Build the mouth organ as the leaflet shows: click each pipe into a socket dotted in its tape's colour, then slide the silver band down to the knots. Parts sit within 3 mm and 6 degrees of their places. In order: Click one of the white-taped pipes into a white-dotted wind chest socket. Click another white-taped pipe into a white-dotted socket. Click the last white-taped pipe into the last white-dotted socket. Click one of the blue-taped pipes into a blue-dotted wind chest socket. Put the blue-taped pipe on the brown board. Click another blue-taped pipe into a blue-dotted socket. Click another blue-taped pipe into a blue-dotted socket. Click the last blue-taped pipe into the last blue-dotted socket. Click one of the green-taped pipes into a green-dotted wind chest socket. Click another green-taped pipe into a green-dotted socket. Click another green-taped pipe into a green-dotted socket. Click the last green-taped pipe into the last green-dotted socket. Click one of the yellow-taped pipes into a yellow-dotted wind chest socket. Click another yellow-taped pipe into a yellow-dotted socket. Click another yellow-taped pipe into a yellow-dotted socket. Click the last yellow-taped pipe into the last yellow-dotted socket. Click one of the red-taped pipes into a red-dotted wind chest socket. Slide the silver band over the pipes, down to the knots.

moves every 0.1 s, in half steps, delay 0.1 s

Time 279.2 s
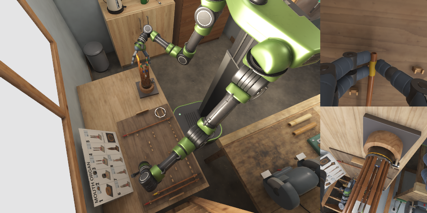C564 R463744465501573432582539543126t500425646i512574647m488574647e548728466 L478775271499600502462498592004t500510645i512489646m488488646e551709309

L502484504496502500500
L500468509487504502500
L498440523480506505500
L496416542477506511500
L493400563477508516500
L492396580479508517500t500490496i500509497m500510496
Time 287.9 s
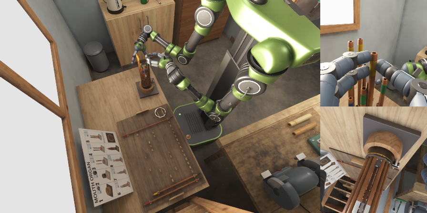C564 R463745466501573432582539543126t500425646i512574647m488574647e548728466 L482691430411504546546501589004t500510645i512489646m488489647e590730352

Lt500501500i500499500m500499500
L503492501499500498500t500502500i500498500m500498500
L503476501496500487500t500503500i500497500m500497500
L501456502490500474500t500504500i500496500m500496500
L498442501484500463500t500505500i500496500m500496500
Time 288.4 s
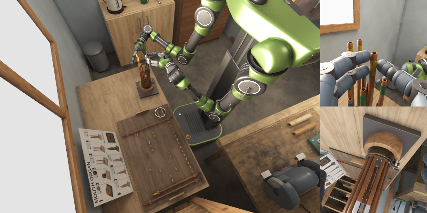C564 R463745466501573432582539543126t500425646i512574647m488574647e548728466 L482689431412508546546501589010t500514645i512486646m488487647e587730354

L496438502481498460500i500498500
L499446507480498459500i500499500
L504456513481498460500
L509472518485498469500
L511486519
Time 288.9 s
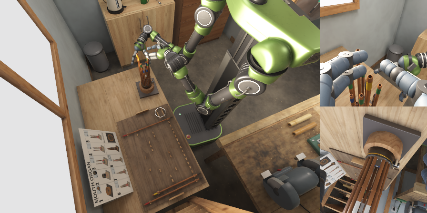C564 R463745466501573432582539543126t500425646i512574647m488574647e548728466 L482680432417537543546500589018t500518645i512484646m488483647e567724366

L511502514
L508510507
L505520502
L504528498
L504530498
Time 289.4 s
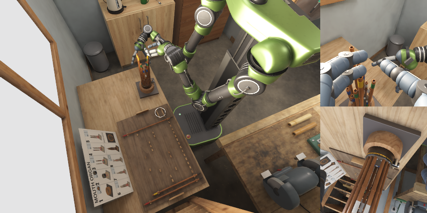C564 R463744466501573432582539543126t500425646i512574647m488574647e548728466 L483681435419542541545500589018t500518645i512484646m488483647e568724367

L504526498
L502524499
L500518500m500497501
L498498501m500496502
L498480501m500495502
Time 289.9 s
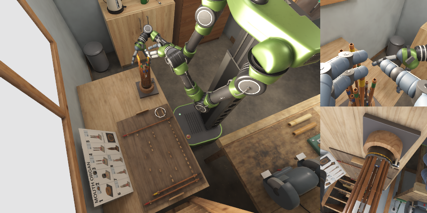C564 R463744466501573432582539543126t500425646i512574647m488574647e548728466 L484683434419541541545501589016t500518645i512484646m488486645e569725366

L500476500
L502478499m500496501
Lm500500501
Lm500501500
hold
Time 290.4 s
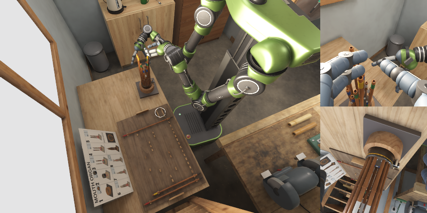C564 R463745466501573432582539543126t500425646i512574647m488574647e548728466 L483680435419542541546500589019t500518645i512484646m488481647e566723368

hold
L497498486499498498500t500498499i500501500m500503499
L492500470496494497500t500493498i500504499m500506498
L478508451493490495500t500498499i500501500m500503499
L463518433490486494500t500494498i500505498m500505498
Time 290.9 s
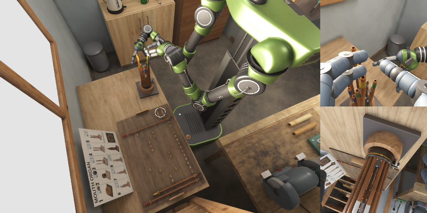C564 R463745466501573432582539543126t500425646i512574647m488574647e548728466 L482680433419543540545500589014t500516645i512485646m488484646e566723367

L445530415487482491500t500500501i500501500m500501500
L434540401483480488500t500495499i500505499m500504499
L429546390482478486500t500504501i500497501m500497501
L430548383484478486500t500504501i500498501m500497501
L434550379484478486500
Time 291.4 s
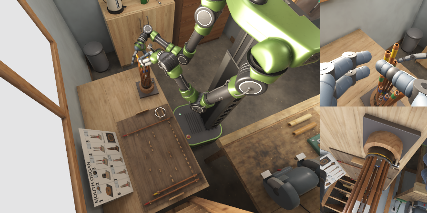C564 R463745466501573432582539543126t500425646i512574647m488574647e548728466 L470687414419553525533507594009t500513644i512487645m488487645e561722362

L438550377486478485500m500499501
L443552374485478483500
L447552372485476483500
L453552372487478482500
L459552369487478482500
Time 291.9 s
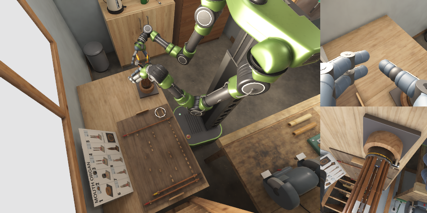C564 R463745466501573432582539543126t500425646i512574647m488574647e548728466 L457698389423563507519514597013t500516645i512486646m488485647e556721356

L465552368489478481500
L470552365489478481500
L476552363491480482500
L482552362493480481500
L486552362493480481500
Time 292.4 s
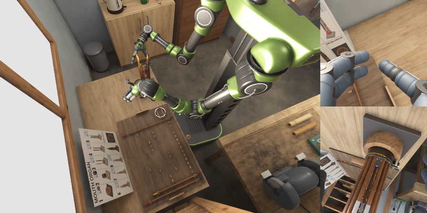C564 R463745466501573432582539543126t500425646i512574647m488574647e548728466 L450709362432573491508519598013t500516645i512486646m488485647e553720348

L493552361495480480500
L500552362494480478500
L503552360497480479500
L510552361497480479500
L515552362497480479500
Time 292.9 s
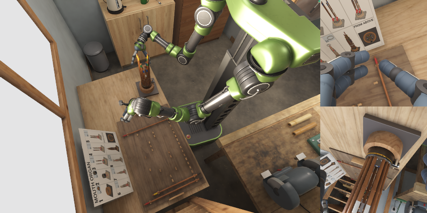C564 R463745466501573432582539543126t500425646i512574647m488574647e548728466 L448720333445581480497522597013t500516645i512486646m488485647e551718339

L522552362498482479500
L527552364499482480500
L533554366501482479500
L537554366501482479500
L543554368503482479500
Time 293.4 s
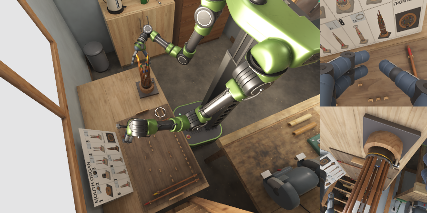C564 R463744466501573432582539543126t500425646i512574647m488574647e548728466 L453732306461588474488524596013t500516645i512486646m488485647e550716330

L548554370504482480500
L556556373506480479500
L560556375506482481500
L565556377506482481500
L568558380508482480500
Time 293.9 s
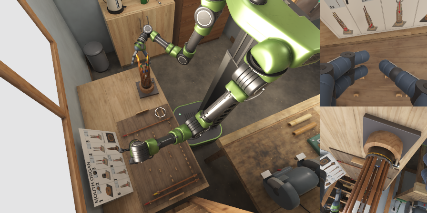C564 R463744465501573432582539543126t500425646i512574647m488574647e548728466 L463743279477593473479522595013t500516645i512486646m488485647e550713319

L573558385509482482500
L576560387509482482500
L581562392510482484500
L584566394512482483500
L585570401512482483500
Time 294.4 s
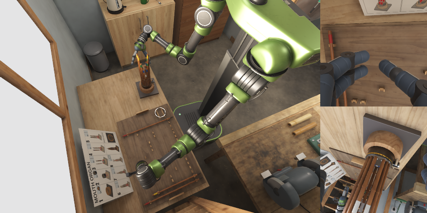C564 R463744465501573432582539543126t500425646i512574647m488574647e548728466 L476755258491597477471520594013t500516645i512486646m488485647e551709310

L582574409512484483500
L568572425509486487500
L551566444508490489500
L528554466
L511540481502498495500
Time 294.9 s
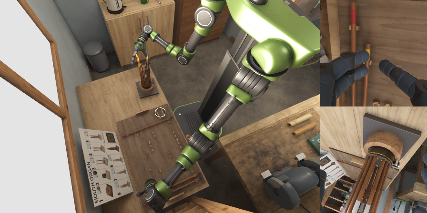C564 R463744465501573432582539543126t500425646i512574647m488574647e548728466 L491771240504599485463515591013t500516645i512486646m488485647e552700296

hold
hold
L501502502
hold
hold
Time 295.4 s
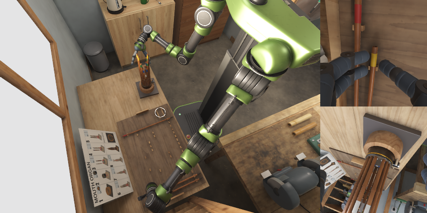C564 R463744465501573432582539543126t500425646i512574647m488574647e548728466 L492775238506599486463516591013t500516645i512486646m488485647e550697294

hold
hold
hold
L500498504
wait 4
L504506500497498499500
L506516499
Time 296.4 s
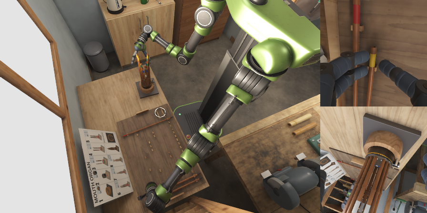C564 R463744465501573432582539543126t500425646i512574647m488574647e548728466 L491775238506599486463516591013t500516645i512486646m488485647e550698294

L506524499
L506528499
L504522498498500501500
L504516498
hold
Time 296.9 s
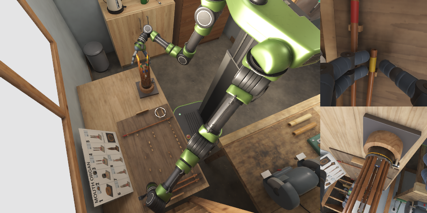C564 R463744465501573432582539543126t500425646i512574647m488574647e548728466 L492780238507599484462517591013t500516645i512486646m488485647e549696293

hold
hold
hold
L501500502t500496500i500504500m500505500
hold
L501500502t500496500i500504500m500505500
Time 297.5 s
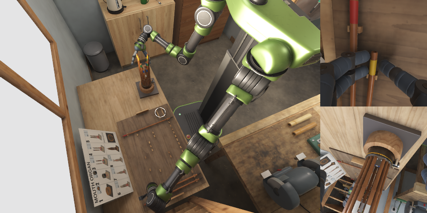C564 R463744465501573432582539543126t500425646i512574647m488574647e548728466 L492781238506599484462517591010t500514645i512487646m488487647e549696293

Lt500496500i500505500m500500499
L504492503t500498499i500502499m500503498
L504482503t500493497i500506498m500508497
L504468503t500488494i500509496m500512496
L503458501t500491496i500506497m500509497
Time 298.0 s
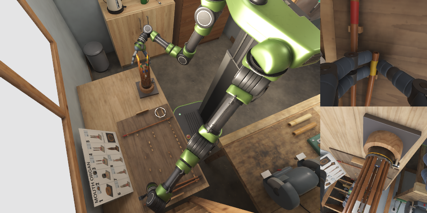C564 R463744465501573432582539543126t500425646i512574647m488574647e548728466 L492779238506599484462517591005t500511645i512490646m488490646e550697294

L503464501t500491496i500506497
hold
hold
L501496502
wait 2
L498478505502500504500
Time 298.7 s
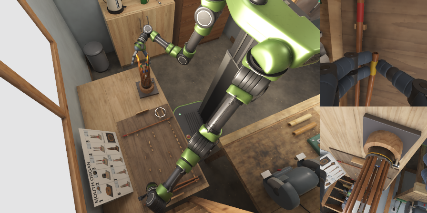C564 R463744465501573432582539543126t500425646i512574647m488574647e548728466 L492775238506599484462517591004t500511645i512490646m488490646e551699295

L494458510503500510500
L483430524504500518500
L473410540503500525500
L463396560502502528500t500490495i500507497m500510496
L458394574501502530500t500488495i500508497m500511496
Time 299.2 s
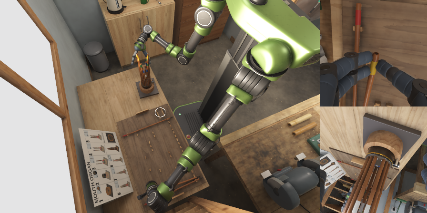C564 R463744465501573432582539543126t500425646i512574647m488574647e548728466 L489764242496599486460512591004t500511645i512491646m488489647e555706300

L458396587503502530500t500487494i500509497m500513495
L460398595505502529500i500507497
L465402602505502529500i500506498
L471408605507504528500t500505504i500498502m500498502
L483434579t500504504i500499503m500499502
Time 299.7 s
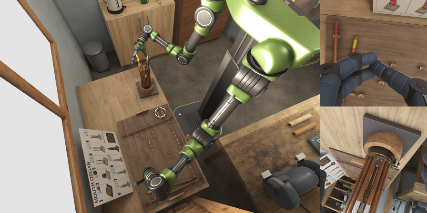C564 R463744465501573432582539543126t500425646i512574647m488574647e548728466 L480743259476596488460502592000t500503641i512496644m488497644e559714311

L491462546505502511500t500502503i500500502m500500502
Lt500502501i500499501m500499501
Lt500495498i500504498m500505498
Lt500489495i500509496m500509496
Lt500486493i500511495m500511495
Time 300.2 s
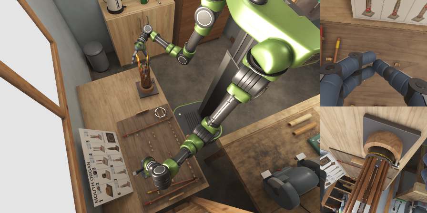C564 R463744465501573432582539543126t500425646i512574647m488574647e548728466 L478737267470595490461497592000t500507645i512495646m488496646e560715313

Lt500493496i500506497m500506497
Lt500499500i500501500m500502500
Lt500505502i500495502m500496502
Lt500519507i500481506m500480506
Lt500541508i500457507m500454506
Lt500559502i500443502m500446503
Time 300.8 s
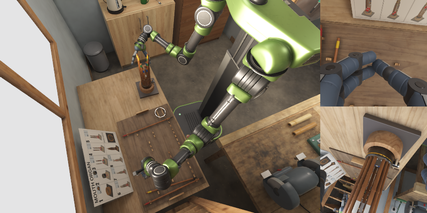C564 R463744465501573432582539543126t500425646i512574647m488574647e548728466 L478737267470595491461497592012t500515648i512487649m488487650e560715313

Lt500550496m500453497
Lt500529494i500473496
Lt500515495i500482494m500482494
Li500489496
Lt500502498i500495497m500496497
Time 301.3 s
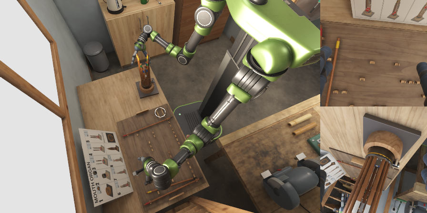C564 R463744465501573432582539543126t500425646i512574647m488574647e548728466 L478737267470595491461497592122t500571647i512433649m488432649e560715313

L500500496496502502500t500491499i500507499m500508499
L495502489490506503500t500488500i500511500m500512500
L489506477482510504500t500488500i500511500m500512500
L482510468474516506500t500488500i500511500m500511500
L478514460469520509500t500489500i500511500m500511500
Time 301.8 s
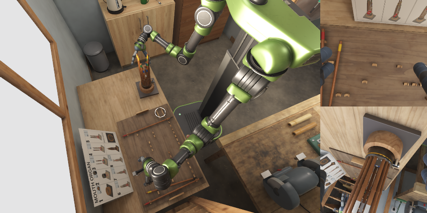C564 R463744465501573432582539543126t500425646i512574647m488574647e548728466 L477738265468594486465502594104t500561646i512440647m488441647e559715312

L476514456462524509500t500489500i500511500m500512500
L475514452460528508500t500489499i500511499m500512498
L475512454459530507500t500489495i500511496m500512494
L475512457460530504500t500488490i500512491m500513488
L476510460460532504500t500487485i500513485m500512486
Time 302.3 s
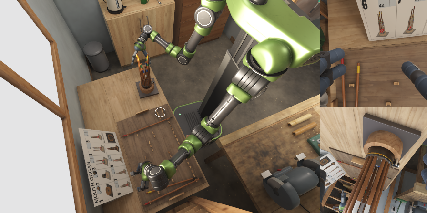C564 R463744465501573432582539543126t500425646i512574647m488574647e548728466 L471741255459586469481525595068t500544643i512457645m488460643e558714312

L478510464461532501500t500488489i500511488m500510490
L480510468461534501500t500489493i500510492m500510495
L481510469462534500500t500490497i500510497m500509498
L482510471463536498500t500490499i500511499m500511499
L483508475465536497500t500498499i500501499m500501499
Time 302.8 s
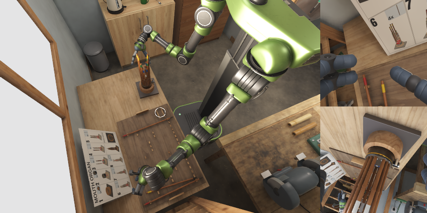C564 R463744465501573432582539543126t500425646i512574647m488574647e548728466 L466743248449575458502550587033t500526629i512475631m488476631e556713312

L483508479464536495500t500499500i500501500m500501500
L484508481466536494500t500499500i500501500m500501500
L485510483467538492500t500495498i500505499m500504499
L487510486469538491500t500499500i500501500m500501500
L488512488469540491500
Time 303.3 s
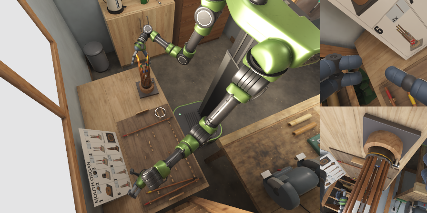C564 R463744465501573432582539543126t500425646i512574647m488574647e548728466 L462745244441567456523567571025t500522629i512479630m488480630e555713312

L489512492470540488500t500497499i500502499m500502499
L490514494470540488500t500497501i500504501m500503501
L493514495472540487500t500497499i500502500m500502500
L494516496472540484500t500501501i500500501m500500501
L496516497472540484500t500499500i500501500m500501500
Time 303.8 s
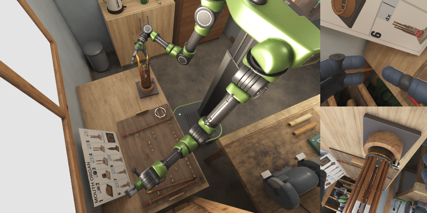C564 R463744465501573432582539543126t500425646i512574647m488574647e548728466 L459748242433563460547577543019t500518629i512482630m488482630e553712312

L497518499474540484500t500500501i500501500
L498518501476540483500t500498499i500502499m500502499
L499518503477540480500t500500501i500501500m500500501
L502520504477540480500
L504520503477542480500m500500501
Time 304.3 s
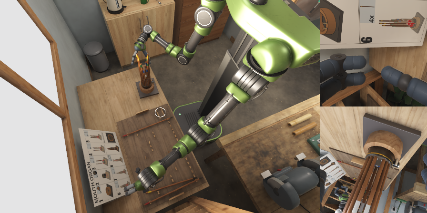C564 R463744465501573432582539543126t500425646i512574647m488574647e548728466 L459752242431565468563576517018t500518629i512483630m488483630e552711312

L506522504479542479500
L508522503481542478500
L511522504481540476500
L513524505481540476500
L513524505481540476500
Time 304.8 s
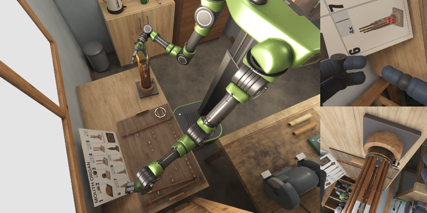C564 R463744465501573432582539543126t500425646i512574647m488574647e548728466 L460757242433572479575564483018t500518630i512483630m488483631e551710312

L515524504483540475500
L517524503482540473500
L520522504484540472500
L523524502486540471500
L523522502486538471500
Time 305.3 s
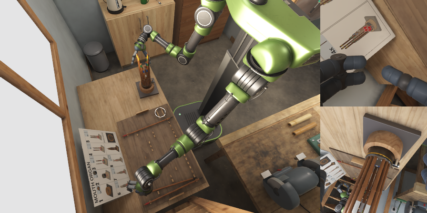C564 R463744465501573432582539543126t500425646i512574647m488574647e548728466 L463762243443581488576547454018t500518630i512483630m488483631e550709312

L525522501486538471500
L528522502487538469500
L530520499487538469500
L530518499489538468500
L532518498489538468500
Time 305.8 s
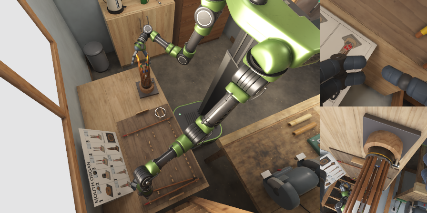C564 R463744465501573432582539543126t500425646i512574647m488574647e548728466 L468767243457590493569528433018t500518630i512483630m488483631e548708312

L533516495489538468500
L535516494491536467500
L534512492491536467500
L536512491490536465500
L536510491491536464500
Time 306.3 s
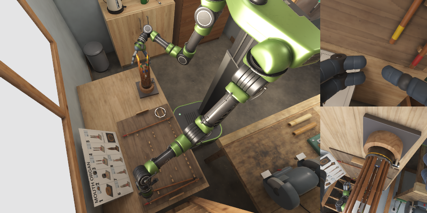C564 R463744465501573432582539543126t500425646i512574647m488574647e548728466 L475771242479598495551507414018t500518630i512483630m488483631e547707312

L534508492492532466500
L530506492494528470500
L526506494495522476500
L520506495496518482500
L513504496497512488500
